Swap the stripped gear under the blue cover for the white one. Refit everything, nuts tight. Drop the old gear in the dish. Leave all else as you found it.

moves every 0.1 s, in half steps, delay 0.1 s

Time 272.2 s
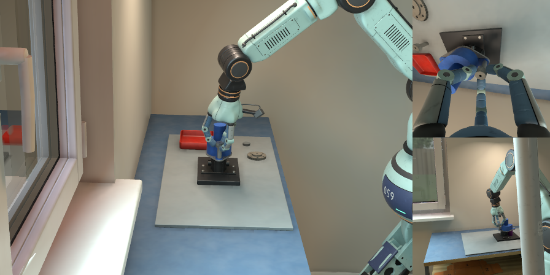C520 R514664695486597522450512414020t500482647i516509647m485508647e595556690

R496502498499544498500t500509496i490494494m513495493
R496500498499592498500i490494494m512494494
R494500499500614500500i489496495
R494500499501616502500i489499495m508492495
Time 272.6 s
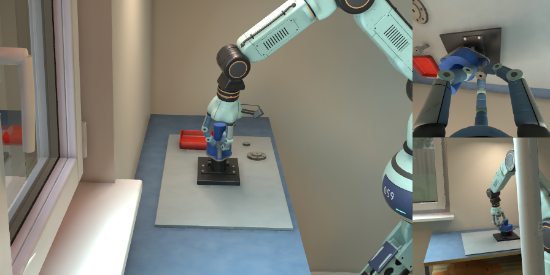C520 R514665695495597525424513436017t500483646i516505646m488509646e590561689

R496500501500618500500t500508496i486501495m507490495
R496500501500610500500t500510496i485502495m508488494
R498500501500568500500t500509496i488502496m505487495
R500500500500526500500t500511495i488500496m505486495
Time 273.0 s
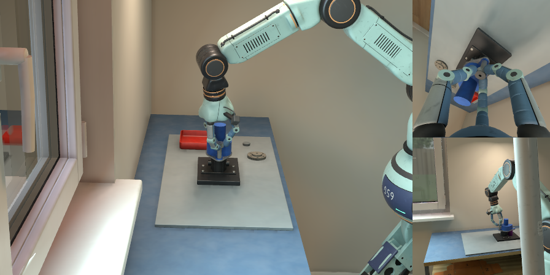C520 R513665696513597522401513504016t500482647i515506645m490510646e584568690

Rt500513494i486499495m506484494
Ri485499494m506483493
hold
Ri486499494m506482493
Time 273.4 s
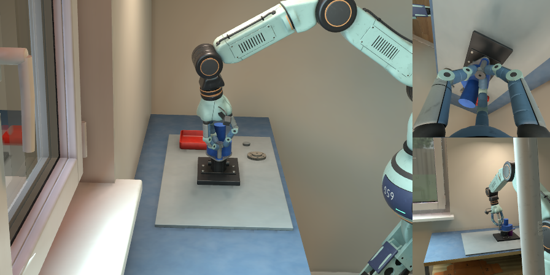C520 R513664696516597520402513515016t500482647i514506645m490510646e583570690

Rt500510496i490498496m507490495
Rt500503499i496500499m502495499
R502500499500492500500t500499500i501501500m499501500
R503500498500452500500t500497500i503502500m497501500
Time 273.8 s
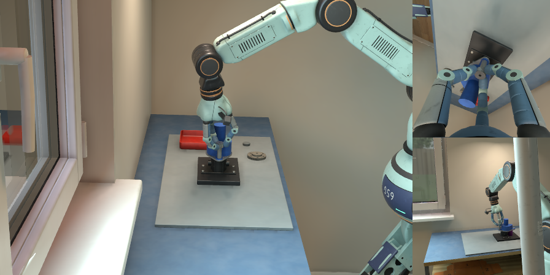C520 R513664696515597521402513513018t500481647i515507646m489511646e583569690

R505500497500410500500t500495500i504503500m495502500
R506500498500388500500
R504500499500384500500t500506500i497500501m501495501
R503500501500382500500t500507499i497500501m501495500
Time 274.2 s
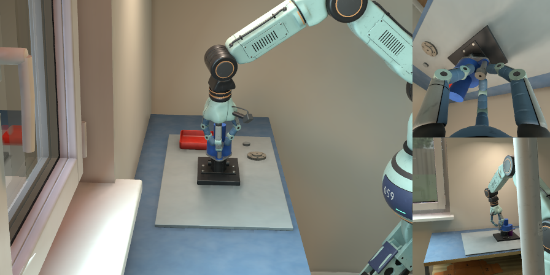C520 R514665695500597525414513451026t500477647i518509646m485513646e588563689

R504498502500392500500t500507499m503495500
R503498501500430500500t500502499i498499500m501499499
R500500500500482500500t500505498i494496497m507497497
R496502498500544500500t500509496i489492494m514494493
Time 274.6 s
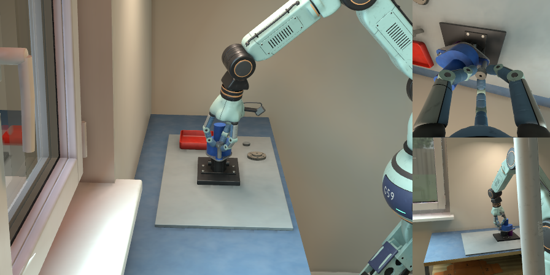C520 R514664696485597520459513410019t500483647i516510647m485508647e595556690

R494500499500592500500t500513494i485490491m517491490
R494500499500612500500i485492492m515491491
R497500499500618500500i484495492m512490492
R497500499501618502500i482498492m508488494
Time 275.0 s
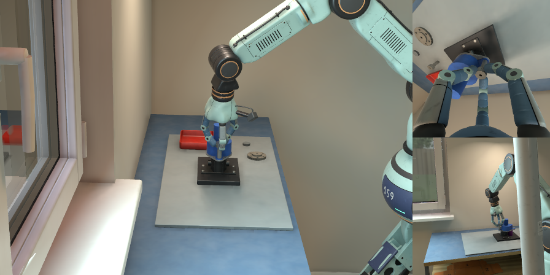C520 R514665696503597525408513464017t500483647i518503646m493513645e588563689

R496500498501608502500i481501492m505484494
R497500499500568500500i483503494m505482494
R498500501500526500500i484506495m505480494
R500500500500506500500i484507494m504479493
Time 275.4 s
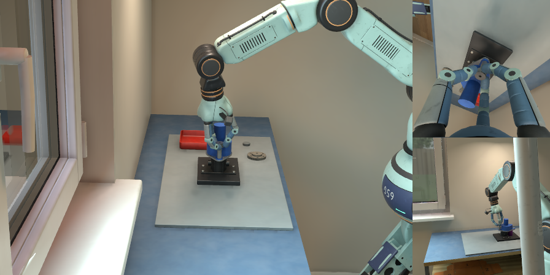C520 R514665695516597521402513515015t500484647i515501645m493513645e583569690

hold
Ri483508494m505478492
hold
Rt501510495i489503496m507486494
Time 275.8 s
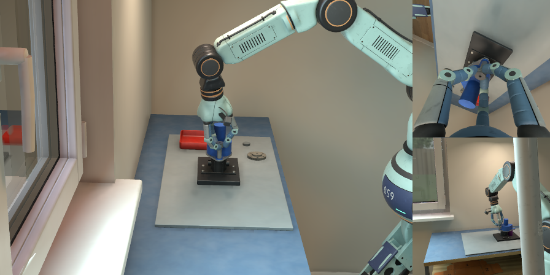C520 R514665695516597521402513515015t500484647i515502645m491512645e583569690

Rt500503499i496501499m502495499
Rt500499500i501500500m500501500
R498498501500500500500t500497500i503502500m497501500
Rt500495500i504503500m496502500
R500488500t500494499i505507501m491501500
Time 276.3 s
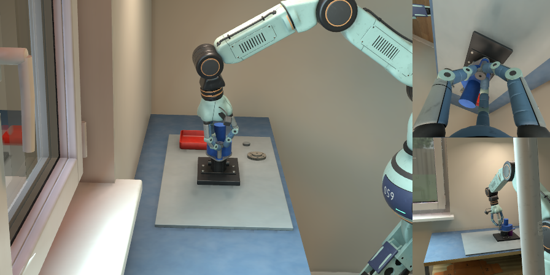C520 R514664695516597521402513515020t500481647i518502645m489514646e583569690

R500472500500498500500t500495500i504508502m491500501
R500444500497490499500i502507501m493498501
R502422503492480498500m496498501
R504424517489474498500t500499500i500503500
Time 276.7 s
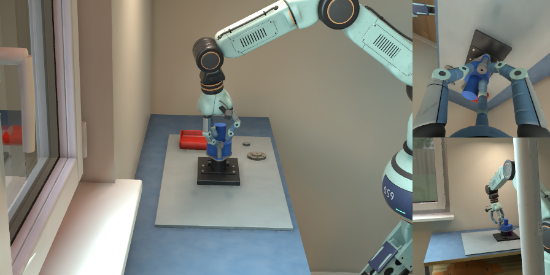C520 R513656695515597520401513509032t500476647i521510646m481514646e587565691

R505448537490470499500m498500500
R509482564490466499500m499500500
R511510586487462499500
R512524602487460499500
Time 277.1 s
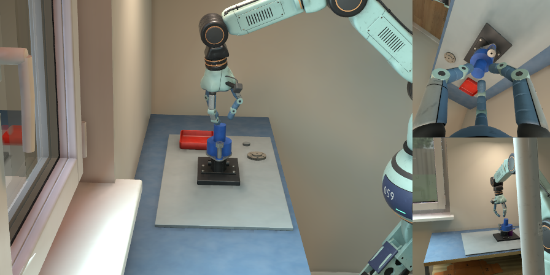C520 R515647705511598515402513485034t500475647i521512646m479513647e591559698

R514532608488458501500
R515534610489456502500
R514532608489456502500
R515532610489456502500
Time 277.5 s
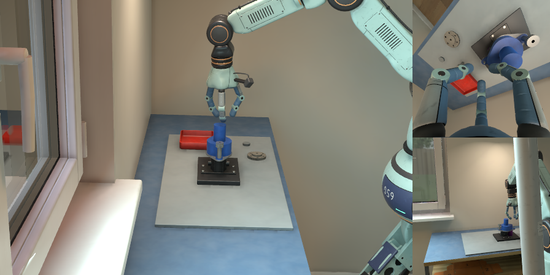C520 R517653725507599509410510458034t500475647i521512646m479513647e592558706

R513536607489456505500
R511546586492458506500
R509556564493464504500
R504556536495474503500
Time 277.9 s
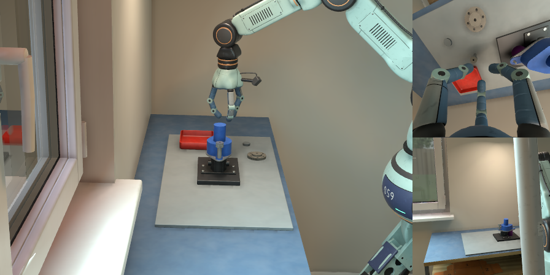C520 R521663749502600502430502428034t500475647i521512646m479513647e591562719

R503548515498482504500
R501526502
R500508500500498500500
hold
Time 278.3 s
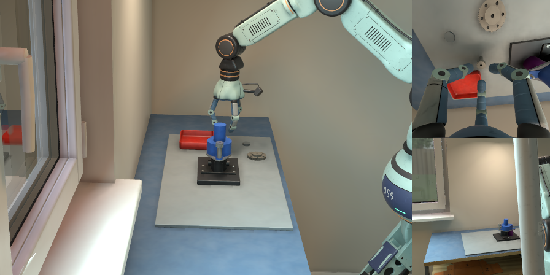C520 R521671752499600500438500421034t500475647i521512646m479513647e589564721

hold
hold
hold
hold
R498516501
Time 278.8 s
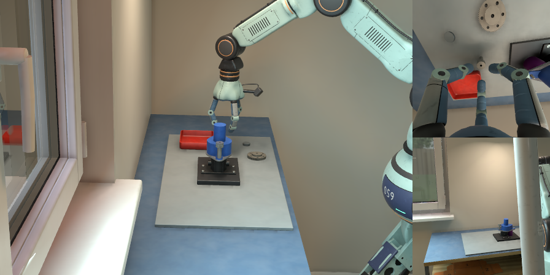C520 R521671752500600500438500421034t500475647i521512646m479513647e589565721

R497532502
R498540501
R500540500
R500530500
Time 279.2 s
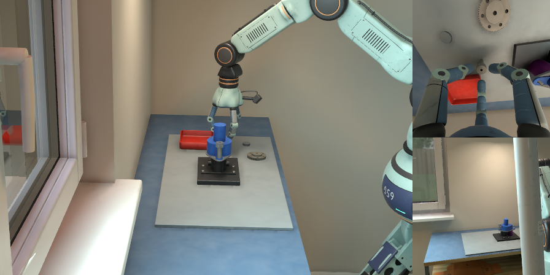C520 R521679752500600500438500421034t500475647i521512646m479513647e586568722

R500520500t500506500i496497501m505497500
R500510500500498500500t500503499i499499500m502499499
Rt500505498i494497498m506496498
R500500500t500505500i495497500m504497500
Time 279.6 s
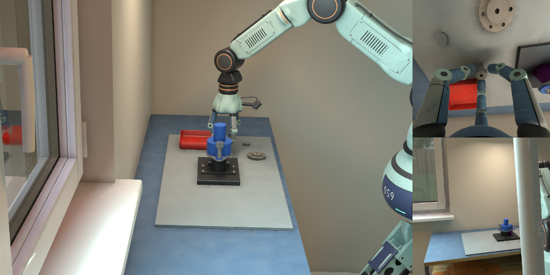C520 R520682752500600500439500421026t500479646i519511646m482511646e585570722

Rt500503501i497498501m503498501
Rt500503501i498499501m502498501
Rt500501500i499500500m500499500
Rt500503498i495497497m504497497
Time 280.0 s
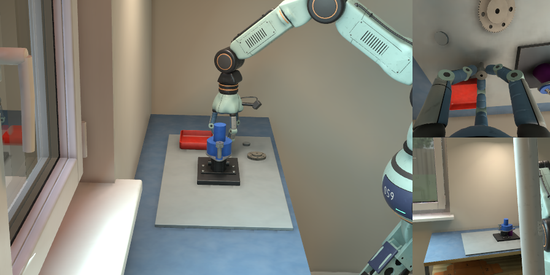C520 R521681752500600500439500421020t500483647i516509647m485509647e585570722

Rt500505497i492495496m508496496
hold
Rt500505498
hold
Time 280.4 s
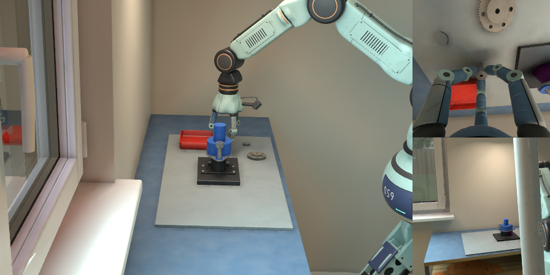C520 R521682752500600500439500421017t500483646i515508646m486508646e585570722

Rt500506498i492496496
Rm507497497
R500498500i492495496
R500492500m508496497
R500482500500498500500m508496496
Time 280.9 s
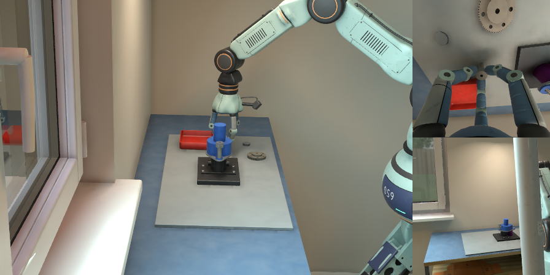C520 R521681752500600500439500421017t500484646i514508646m486508646e586569722

R498468494500486500500
R496458483500470500500
R491448461500450500500i491495496
R487442441500434500500t500506497
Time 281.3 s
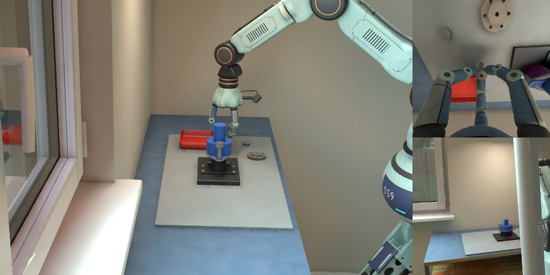C520 R520674750500600500453500412016t500484646i515508646m486508646e588565719

R483442427500426500500t500507497i490495495m509496496
R482448418500422500500i490494495
R483458423500428500500
R483468434500436500500
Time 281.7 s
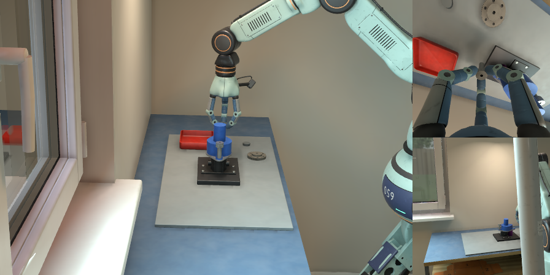C520 R516662734499600500506500400016t500484646i514508646m486508646e591560711

R487484456499452498500
R494498473499466498500
R497504488500484500500
hold
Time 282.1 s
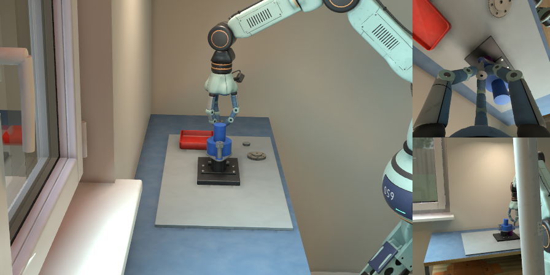C520 R514659725500600500538500407016t500484646i515508646m486508646e591560708

R500500500498500501500
hold
hold
R500506500
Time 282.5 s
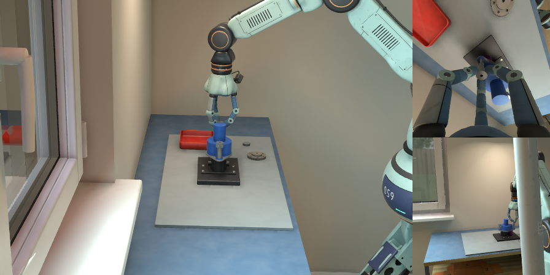C520 R514659725500600500538500408016t500484646i515508646m486508646e591560708

R499514503
R499518503
R500518500
hold
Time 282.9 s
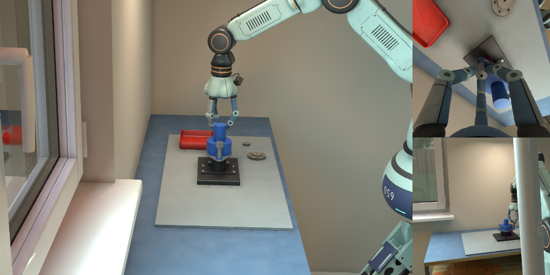C520 R514662725500600499538500408016t500484646i515508646m486508646e590561708

R500504500
hold
hold
hold
R502502499
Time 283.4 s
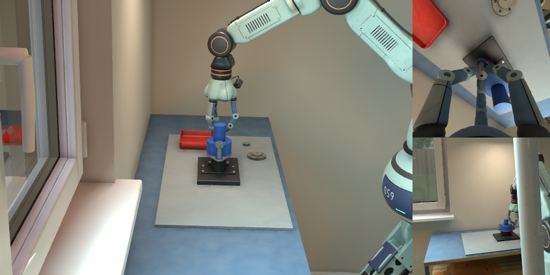C520 R514663725500600499538500407016t500484646i515508646m486508646e590561708

R502506499500504500500
R500506500493526497500
R501502502486552497500
R502502503481570496500
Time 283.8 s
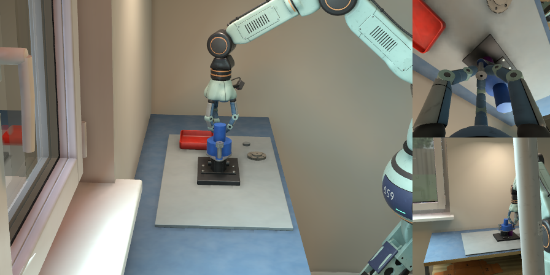C520 R514664725500600495520495402016t500484646i514507646m486508646e589562710

R502502503481582493500
R501502502482594488500
R503502501485604484500
R503502501491608482500
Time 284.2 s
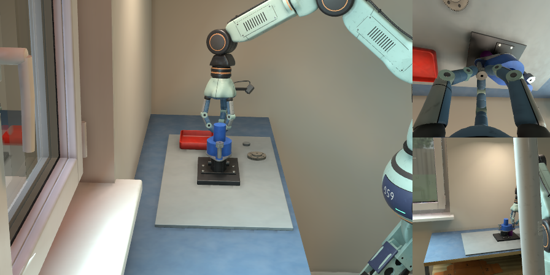C520 R514664726500598482453484413016t500484646i515508646m486508646e588563713

R502502499496612479500
R501500497499616477500i489494494
R501500497499616477500
R502500499500616478500
